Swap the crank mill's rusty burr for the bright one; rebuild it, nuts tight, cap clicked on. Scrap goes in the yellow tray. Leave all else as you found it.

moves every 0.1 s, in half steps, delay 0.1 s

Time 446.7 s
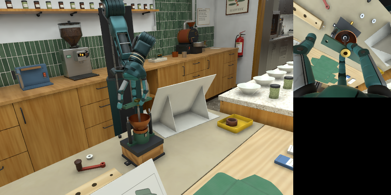C519 R487567435495600497572506569068t500419652i521512659m482510658e478542501

R500534500
R500528498
R498520500
R498512500
R500508502
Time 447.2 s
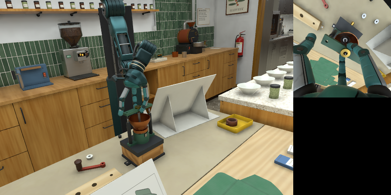C519 R487573435495600497572506569068t500419652i521512659m482510658e476543504

hold
R500500500
hold
hold
hold
hold
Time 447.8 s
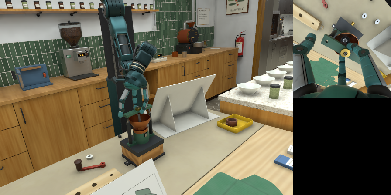C519 R487574435495600497572506569068t500419652i521512659m482510658e476543504

hold
R500504500
R500508500502498502500
R500512502
R500510500
R500510500
R500510500
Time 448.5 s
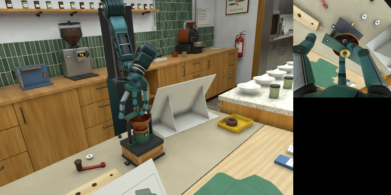C519 R487576435494600498571506570068t500419652i521512659m482510658e476544504

R500512502
R500512502
R500498500
hold
hold
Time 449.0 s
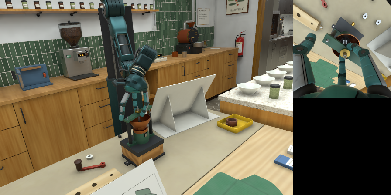C519 R487577435495600498572506570068t500419652i521512659m482510658e476544504

hold
R500500502
hold
hold
R500494502
R500488502
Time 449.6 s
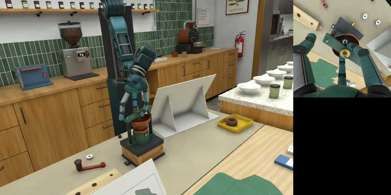C519 R487577435495600498572506570068t500419652i521512659m482510658e476544505

R500482502
R502478500
R502480500
hold
Ri488494496m511495496
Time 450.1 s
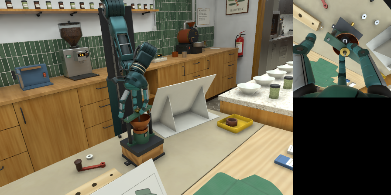C519 R487574435494600497571506570062t500419652i518510658m486508657e477543504

Ri488494495m511495495
Ri488494495m511495495
R502502500496500504500i488494495m511495495
R504504496491498509500i488494495m511495495
R507508493489496511500i488494495m511495495
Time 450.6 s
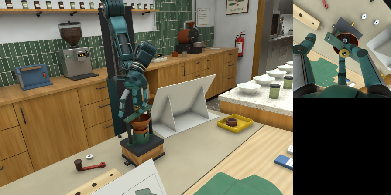C519 R487573435492600496571508570062t500419652i518510659m486508657e477543505

R505512493491496509500
R500500498502502498500
hold
R496494500504502496500
hold
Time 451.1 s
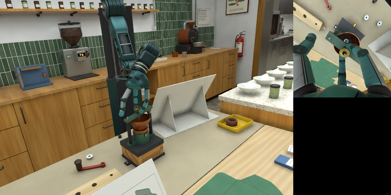C519 R488574435490599494571511570062t500419652i519511659m487507656e477544505

R498498502
hold
Ri510506501m488507501
Ri510506499m490506499
Ri510506499
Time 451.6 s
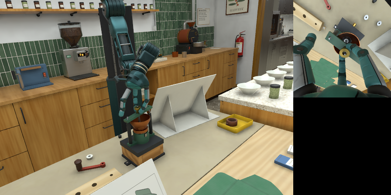C519 R487574435490599494571511570070t500419652i524514659m481511657e477544505

R500500500i509505498m489506499
Ri504502497m491505498
Ri502501497
Ri500500497m497502498
Ri500500497
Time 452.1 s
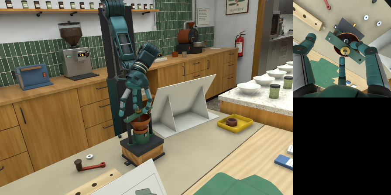C519 R487574435490599494571511570083t500419652i530517655m471517654e477543505

Rm499500499
hold
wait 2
R489506491504502496500
R476514482505504491500
R467518475507506489500
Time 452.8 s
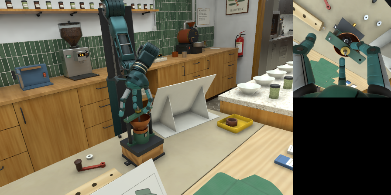C519 R485575433493600496572508569084t500419652i530517653m470517653e476543503

R465522473509506489500
R463522473509506487500
R465520475507506487500
R472516479505506489500
R481512486505504493500
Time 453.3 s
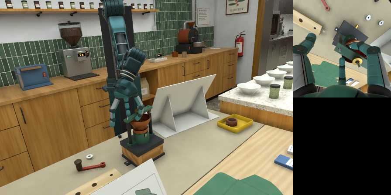C519 R477580427504600503576495565084t500419652i530517653m470517653e472541497

R489506493
hold
R500500500
hold
Ri491495500m508495500
Ri490494502m510494502
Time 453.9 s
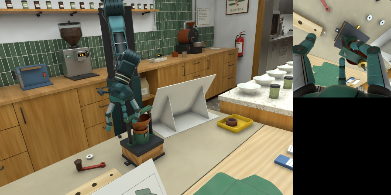C519 R476581426505600505576493565082t500419652i529517653m471517653e471541496

Ri490494502m510494502
Ri490494501m511494501
Ri488493499m513492498
Ri488493500m514492498
Ri487493498m515491496
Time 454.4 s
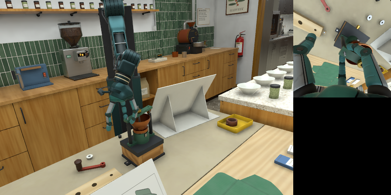C519 R476581426505600504576493565068t500419652i520512657m480511657e471541496

Ri485491496m516491495
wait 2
R498502500
R498498500498500502500
R500494500
R500490500496500504500
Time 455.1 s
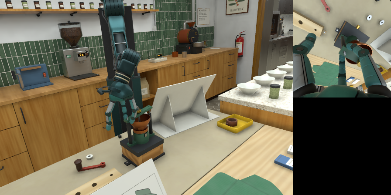C519 R476580426504600504576494565068t500419652i520512659m480511658e471541497

R500488500494500505500
R500488500495500507500
R500488500495500507500
R500488500495500507500
R500492500495500507500
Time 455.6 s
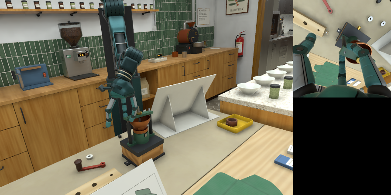C519 R476578426499600499576501565068t500419652i520512659m481511658e472541498

R500492500495500507500
R500492500495500507500
R500492500494500505500
R500494500496500502500
R500494500498500502500
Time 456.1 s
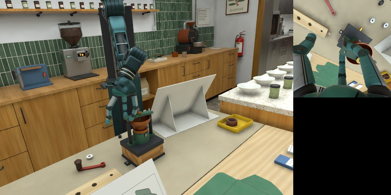C519 R476577426494600495576508565068t500419652i521512659m481511658e473542500

hold
hold
hold
R498500500
R498502500500500498500
R498506500504500496500
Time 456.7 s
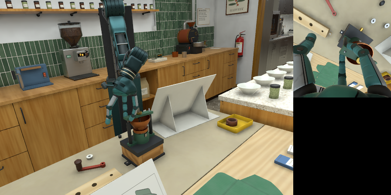C519 R476577426494600495576508565068t500419652i521512659m481511658e473542500

R498508498505500493500
R498510498506500495500
R498510500504500496500
R498510500504500496500
R498508500504500496500
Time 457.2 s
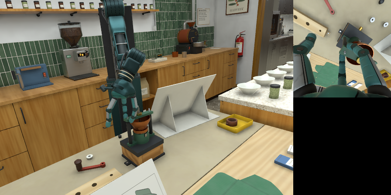C519 R476580426498600499576502565068t500419652i521512659m481511658e472542499

R500506500
R500504500502500498500
hold
hold
hold
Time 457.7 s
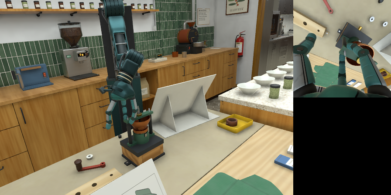C519 R476580426500600500576500565068t500419652i521512659m481511658e472542498

hold
hold
R500500502
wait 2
Ri494496498m506497498
Ri510506498m490506498
hold
Ri510506498m490506498
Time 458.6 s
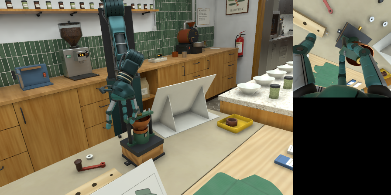C519 R476580426500600500576500565078t500419652i528516657m474515656e472542499

Ri506504497m492505498
Ri502501497m496502498
Ri500500497m499501498
Rm500500498
Ri499500498
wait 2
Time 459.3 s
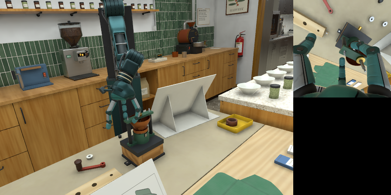C519 R476580426500600500576500565084t500419652i530517653m470517653e472542499

hold
R500490500t500510501i497498500m503498500
R500480500t500520500i496498500m505497500
R500468500t500523500i496498500
R500460502t500519499i496497500m505497500
R500450516t500515500i496498500
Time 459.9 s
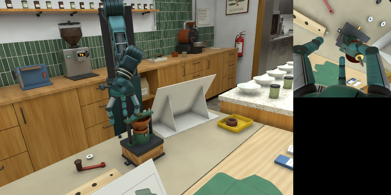C519 R476575426500600500576500565061t500443653i526515652m475515653e472541497

R498448536500496500500t500512500
R493464569502492500500t500512500
R491484593502490500500t500512500
R488512606502490500500t500512500
R488538606500490500500t500513500
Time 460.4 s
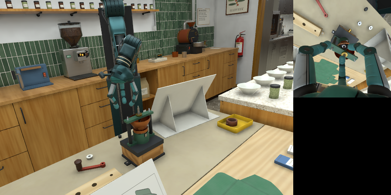C519 R474569447500600500571500570043t500464653i523513652m477513653e470546509

R489562596502488500500t500506500i499499500m501499500
R490576581502486500500t500509497i488493495m513493494
R493590567502486500500t500503500i501500500m500500499
R493600555500488500500t500506498i495497498m505497498
R494608541500488500500t500514495i487492493m513493493
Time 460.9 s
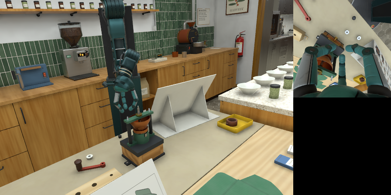C519 R472591465500600500563500578028t500474651i518510651m482510650e461551536

R497610530500490500500t500501501i504502502m496503502
R498602520500490500500
R499592512500492500500
R499570506t500497501
R500548502498498498500i502501500
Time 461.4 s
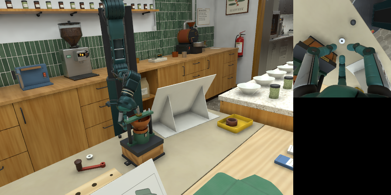C519 R472613469500600501558499582034t500474653i522513653m478513652e457551544

R500524500498498498500
hold
hold
hold
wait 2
R500516500
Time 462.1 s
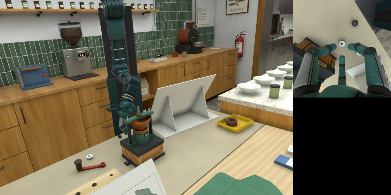C519 R472616469500600500557500582036t500474653i523513652m478513653e457551545

R500532500
R500546500
R502550498
R502544498
R500530500
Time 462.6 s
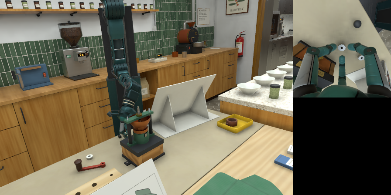C519 R472625469500600500557500582036t500474653i523513652m478513653e458551543

R500516500
hold
hold
hold
Rt500505500i496498500m504497500
hold
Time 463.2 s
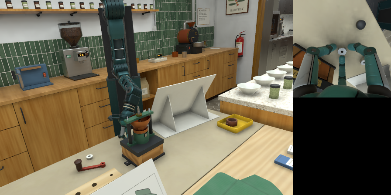C519 R472628469500600500557500582034t500475653i522513652m478513653e458551542

Rt500505500i496497500m505497500
Rt500505500i496497500m505497500
Rt500505500i496497500m505497500
Rt500501500i495497500m505497500
Rt500503498i496498498m504498498
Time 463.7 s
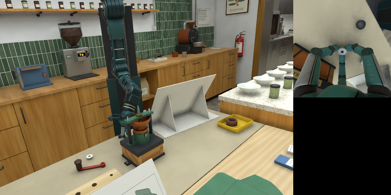C519 R472628469500600500557500582023t500480653i518510653m483510654e458551542

Rt500508496i491495495m509495495
Rt500512494i486492492m514492491
hold
R500492500
R500478500
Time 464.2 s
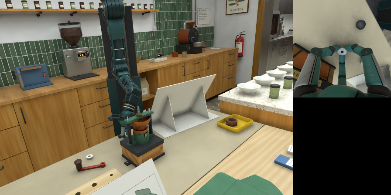C519 R472628469500600500557500582020t500481652i517510652m485509652e458551542

R500458498
R500434496500502502500
R501414492
R502400484500504500500
R505396473500504500500
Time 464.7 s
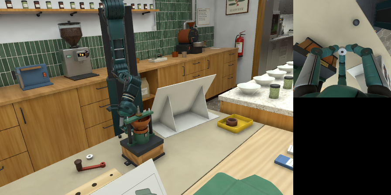C519 R472607467500600499559501581020t500481652i517510652m485509652e458551543

R507394465502504500500
R508396455502504500500
R507400449500506500500
R508404443500506500500
R510408437502506500500
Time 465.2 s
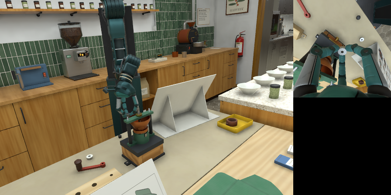C519 R474584456500600499562500579020t500481652i517510652m485509652e464551528

R511414429502506500500
R510420421500506502500
R512434416500504502500
R512456418500504500500
R511486427
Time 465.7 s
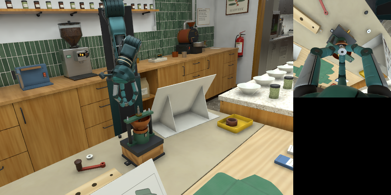C519 R477566436500600500565500576020t500481652i517510652m485509652e472543502

R507518445500502500500
R505538465498502500500
R502542484498502500500
R501530494
R500514500i487491493m512493494
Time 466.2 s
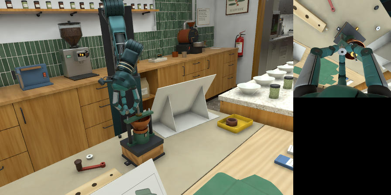C519 R478573427500600500567500575020t500481652i517510652m485509652e472541498

hold
hold
R500500500i487491492
R500502500
R502506500
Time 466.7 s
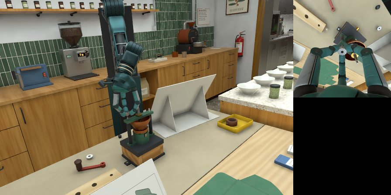C519 R478573428500600500567500575020t500481652i516509652m484509652e472542499

R502510500
R500510498
R500510498
R500510500t500510496i487491493m513492493
R500512502i487491493
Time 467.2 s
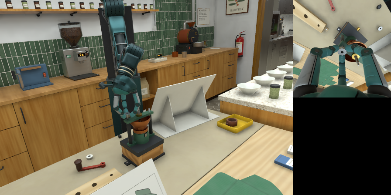C519 R478576428500600500567500575020t500481652i516509652m484509652e472542499

R500512500i487491493
R500508500i488491493m512492493
R500504500t500511495i488491493m512492493
Ri487491493m512492493
Ri487491493
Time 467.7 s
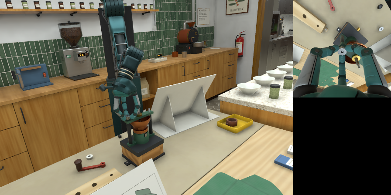C519 R478577428500600500567500575023t500480652i517510652m484509653e472542500

Ri488491493
Rt500505498i494495497m506496497
R502502500t500499500i499500500m500500501
Ri501500500m499500500
Rt500498500i501501500m499501500
R500500500i501501500m499501500
Rm499501500
R501500494
R502502482
R508502479
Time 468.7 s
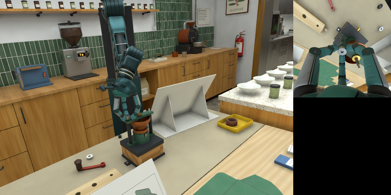C519 R478578427500600500567500575026t500478652i520511653m482510652e472542499

R521502484i498499499
R528502499i494497498
R525502514i492495497
R511502527i491495497
R495500535
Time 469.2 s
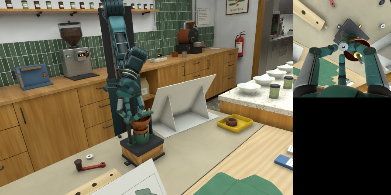C519 R483578427500600500567501575026t500477653i518511651m482510652e474542500

R479500534i499500500m499501499
R463502534t500505498i501501501m499501500
R456504526t500510497
R463502510t500513496
R473498487t500510497
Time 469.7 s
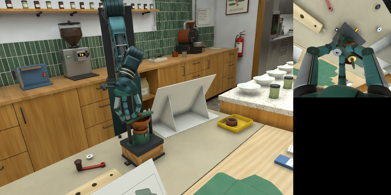C519 R475578432500600500566500575027t500479652i518510652m480512653e470544504

R481500468t500501500
R490502455t500497501m505497498
R497502452m509495497
R508502463m511494496
R522500480m509495496
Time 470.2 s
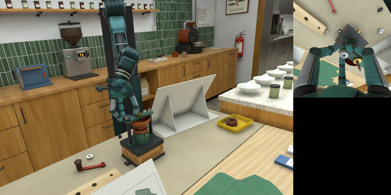C519 R475578423500600501566500575027t500479652i519511652m481511652e471541498

R536498496m502499499
R545498508m498501501
R548500517i492496497
R537502524i488493496
R515502529i488493495
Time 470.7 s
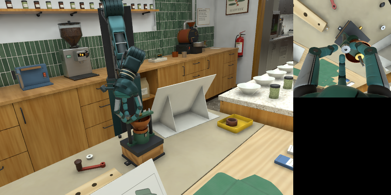C519 R482578426499600500566500575029t500478652i523513653m482510652e474541499

R491500533i495497498
R473500533i501500500
R459502532i503502502
R456502526t500509497
R463502510t500512497
